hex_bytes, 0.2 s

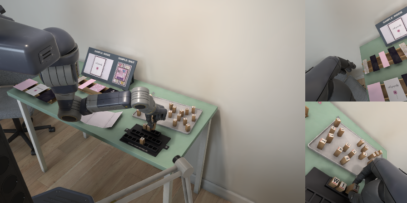R 4 743 895, 0 100 0, 54 0 84, 4, tips 15 34 124, 16 59 125, 7 45 63, -10 42 56, -22 41 51. L -679 480 1219, 0 100 0, -30 0 -95, 96, tips 15 12 123, 21 -106 124, 4 -106 125, -13 -107 122, -28 -104 102. Base. Camera 801, 0 57 82, 100 0 0

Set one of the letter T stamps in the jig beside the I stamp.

7F78048118007FF81AFFF800800800800800800800800800800800800800800800800800800800800800000800800800800800800800800800800800800800800800800800800
